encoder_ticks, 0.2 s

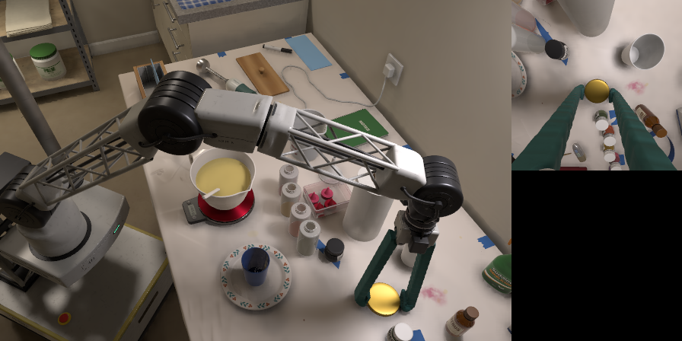R joints -10 46 58 -8 75 -95, 1111 131 25, 4 -13 -99, 96 29 0, 86. Torso joints 182. Camera 968 -380 1041, -26 58 -77, 91 40 0
1932,2572,2707,1955,2904,969,86,182

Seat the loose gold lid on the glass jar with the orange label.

1932,2570,2698,1954,2915,969,78,182
